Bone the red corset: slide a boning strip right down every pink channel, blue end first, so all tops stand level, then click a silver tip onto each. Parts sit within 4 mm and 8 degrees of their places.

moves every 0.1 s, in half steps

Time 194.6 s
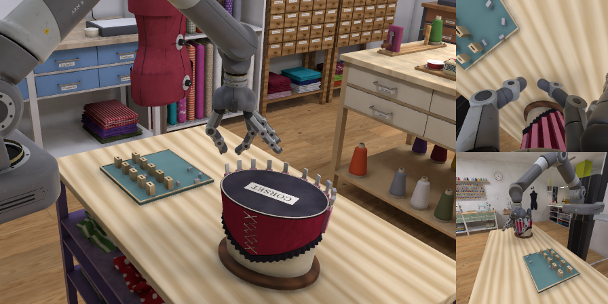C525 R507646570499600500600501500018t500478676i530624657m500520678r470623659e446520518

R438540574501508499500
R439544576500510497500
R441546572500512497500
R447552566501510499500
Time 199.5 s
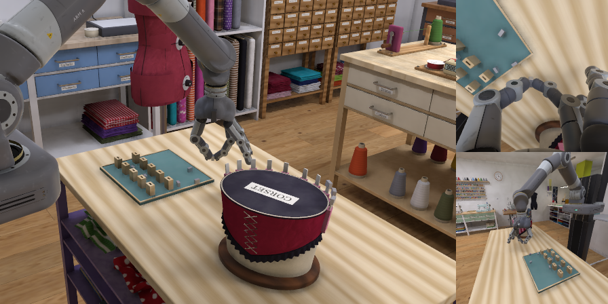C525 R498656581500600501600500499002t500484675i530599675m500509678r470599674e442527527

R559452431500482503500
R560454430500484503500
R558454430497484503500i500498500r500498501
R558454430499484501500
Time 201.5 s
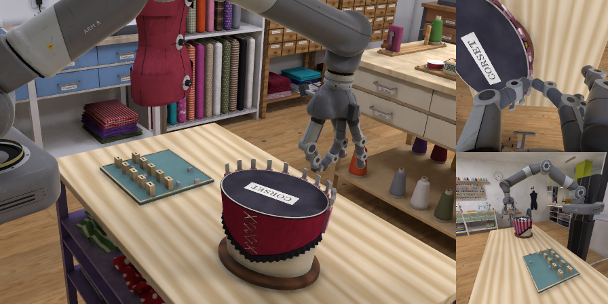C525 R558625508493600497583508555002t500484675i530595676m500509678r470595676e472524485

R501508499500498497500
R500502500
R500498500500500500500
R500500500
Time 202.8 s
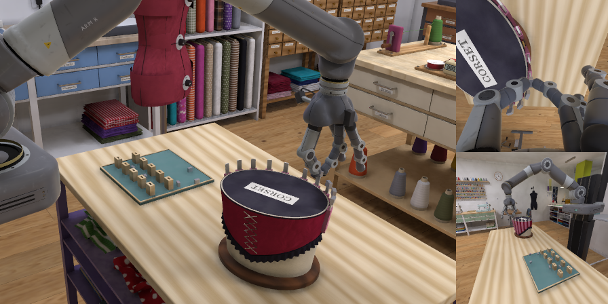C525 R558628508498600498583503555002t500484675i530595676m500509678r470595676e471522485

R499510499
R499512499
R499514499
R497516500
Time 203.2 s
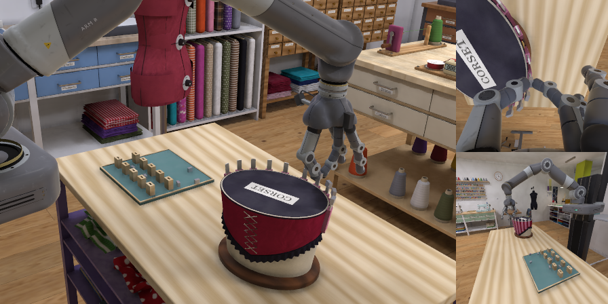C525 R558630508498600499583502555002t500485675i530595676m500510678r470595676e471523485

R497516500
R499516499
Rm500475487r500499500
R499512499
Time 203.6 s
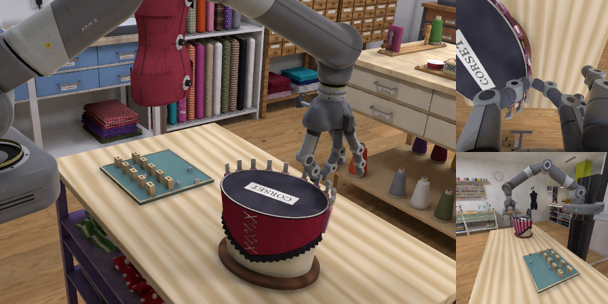C525 R558631508498600499583502555002t500485675i530595676m500509677r470594677e472523485

hold
R500500500500500500500
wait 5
Rt500513495m500479489
R499500499t500506498m500491496
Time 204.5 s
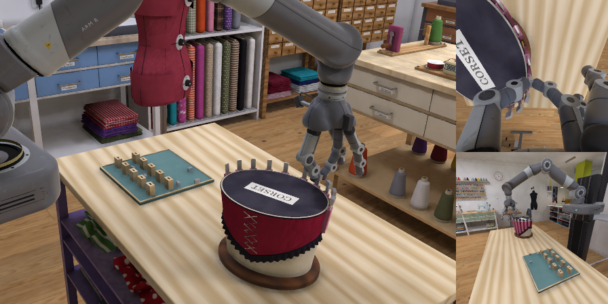C525 R558631508498600499583502555002t500484675i530595676m500509677r470594676e471523485

Rt500499500m500501500
R500498500t500498500m500501500
R501486501t500497500m500502500
R500474503t500496500m500503500
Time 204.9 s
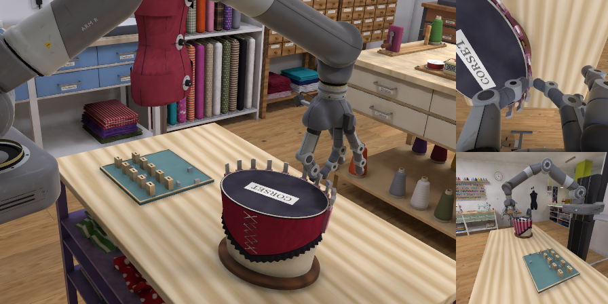C525 R558630508498600499583502555007t500482676i530595676m500512678r470594676e471522485

R490460512501504501500t500490500i500512494m500512500r500513494
R475458523501510501500t500492500i500517491m500511500r500520489
R456470535500522500500t500496500i500517490r500523486
R438486545500532500500t500499500i500516489
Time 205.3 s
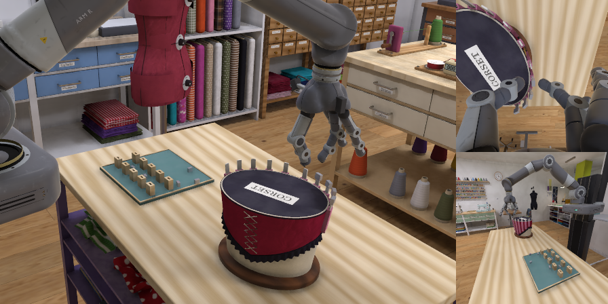C525 R553622513498600500588502547025t500474676i530610668m500523678r470613667e466517486

R425496554500534500500i500513490r500510492
R417502558500532500500i500510492r500506495
R414510561500530500500r500505496
R416516559500528500500
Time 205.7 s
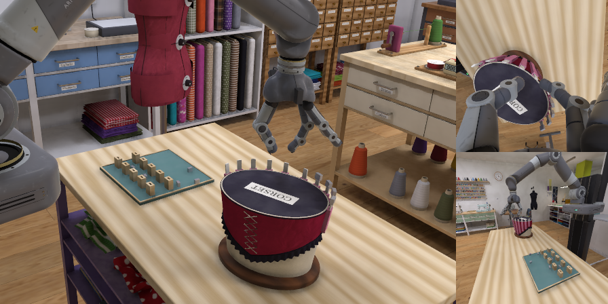C525 R537622524499600500596501527026t500474676i530623659m500524678r470622659e454508492

R419522557499530501500
R420526555499534501500i500501499r500502498
R422530557500536500500
R419534557500536500500
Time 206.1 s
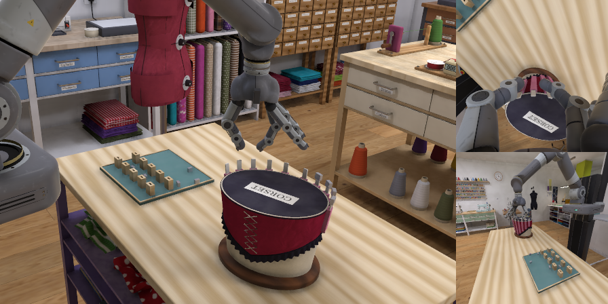C525 R518628538499600500600501498026t500474676i530624657m500524678r470623659e445505499

R419538557500534500500r500503497
R420540555500532500500
R419540557500532500500
R419540557501532499500
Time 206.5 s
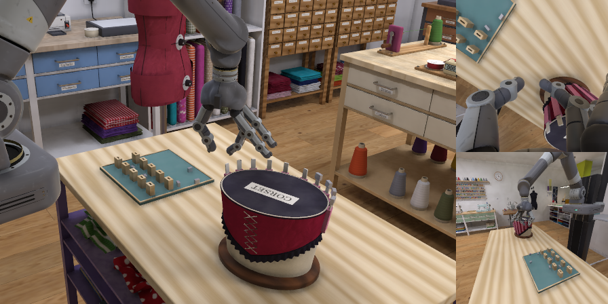C525 R500637551499600500596501473026t500474676i530625657m500524678r470622659e437505507

R419540557501532499500
R420540555500532500500
R420540555500534500500
R420538558500534500500
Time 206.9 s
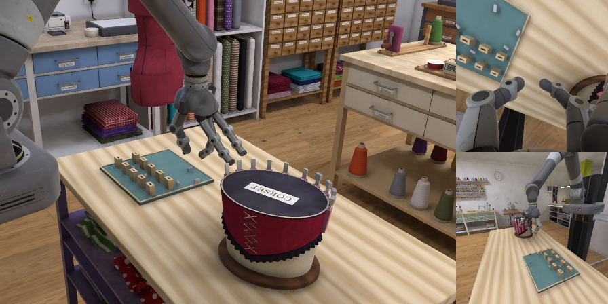C525 R482646563500600500586500449026t500474676i530625657m500524678r470622659e429508516

R419538557500532500500
R420540555501532499500
R422540554501532499500
R422538554500534500500
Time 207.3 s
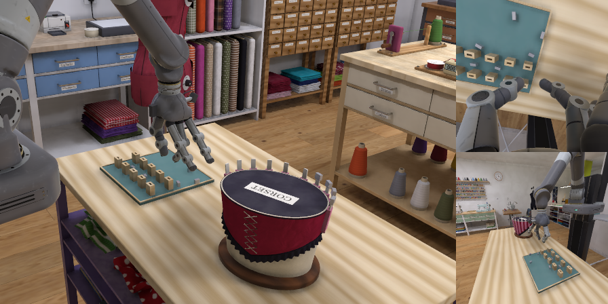C525 R465654576500600500570500429026t500474676i530625657m500524678r470622659e419513527

R432536550500536500500
R439536543499534499500
R445536538500526500500
R452536534501516499500
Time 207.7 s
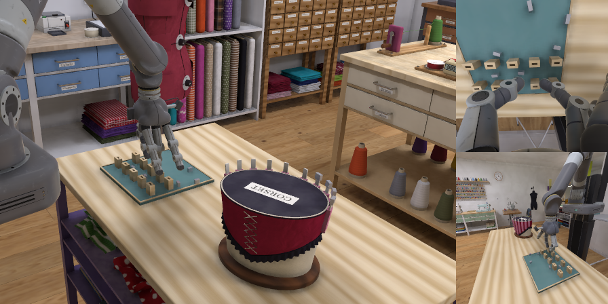C525 R451663586500600499551499414026t500474676i530625657m500524678r470622659e409520535

R471532522501510499500
R485526511
R496514504
hold
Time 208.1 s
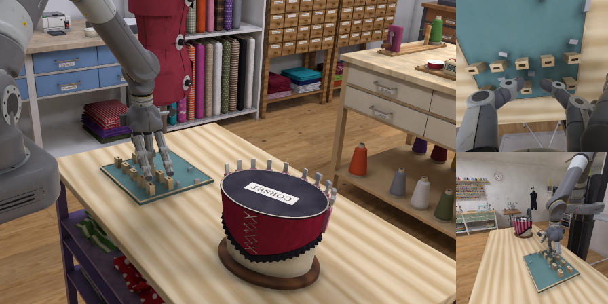C525 R446668590501600499546499411026t500474676i530625657m500524678r470622659e406525539

hold
hold
R499506499500504500500
R499516499500506500500
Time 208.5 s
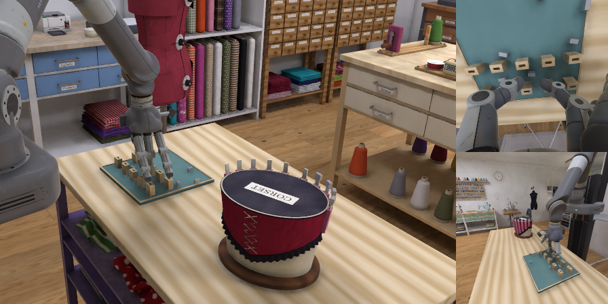C525 R446669590501600500545499411026t500474676i530625657m500524678r470622659e406525539

R499528499
R500534497
R501532499
R500524500
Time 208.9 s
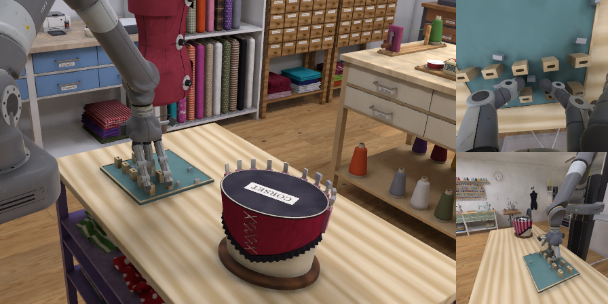C525 R446676589501600499544499410026t500474676i530625657m500524678r470622659e407529541

R500518500
R501512501
R500506500
hold
hold
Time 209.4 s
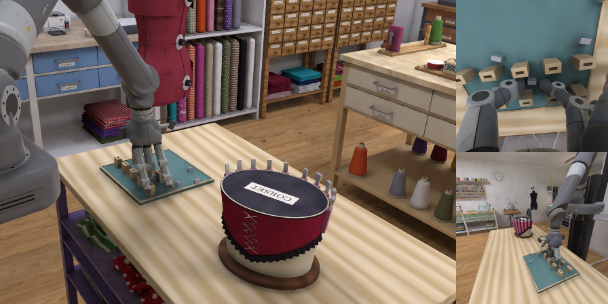C525 R446678590501600500544500410026t500475675i530625657m500524678r470622659e408531542

Rt500504501m500495500r500502498
hold
Rm500495500
Rt500505500m500495500r500503497
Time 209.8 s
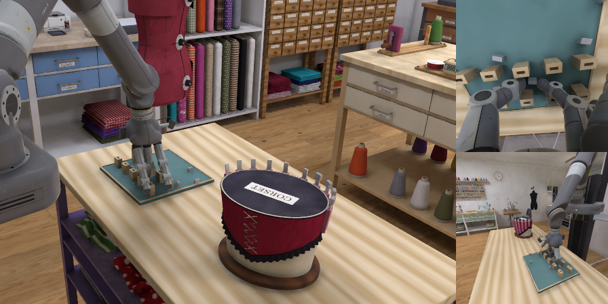C525 R446678590501600500544500410019t500477676i530625657m500519678r470621660e408530542

Rt500506500m500495500
Rt500506499m500495500
Rt500507499m500495500
Rt500504498m500498499
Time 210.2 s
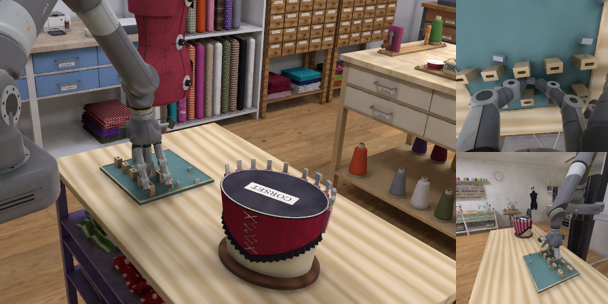C525 R446677590501600501544500410014t500478677i530625657m500515679r470621660e408530542

Rt500506497i500497502m500494497r500502498
Rt500509496i500493506m500490495r500498501
R503498494t500510497i500493506m500489496r500494505
R502484496i500492506m500490496r500493505
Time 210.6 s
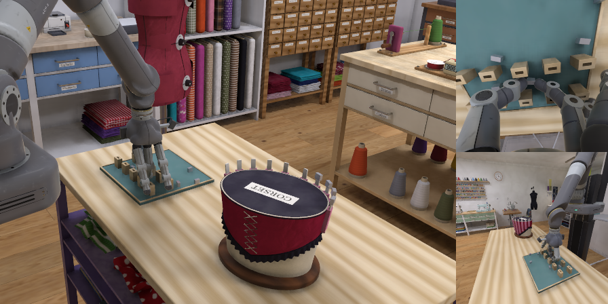C525 R446677589501600500544500410011t500480676i530618662m500514678r470614666e408530542

R503460500i500492506r500495504
R508436503i500492506m500489495r500496503
R534442507i500492505r500494504
R572474518497500500500i500492505m500488495r500497502
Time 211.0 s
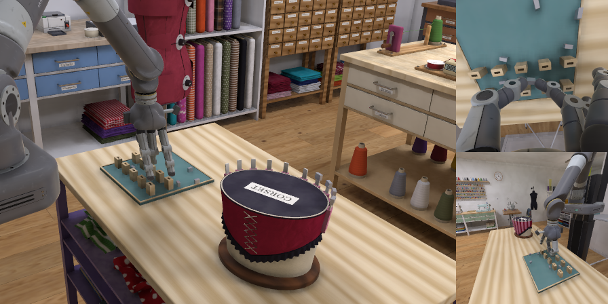C525 R449667590501600500544500410011t500480676i530610669m500515678r470610669e407524538

R595508526i500492505
R592530526497500500500i500492505r500498501
R565538516i500493504
R528544507
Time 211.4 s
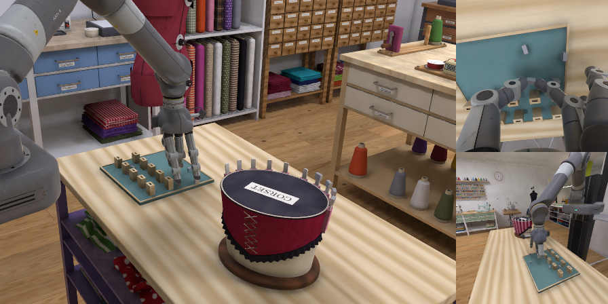C525 R468672595501600498544497410011t500480676i530599675m500515678r470606672e418535543

R504540502r500497501
R500528500
R500514500i500499500r500496502
Rr500494503
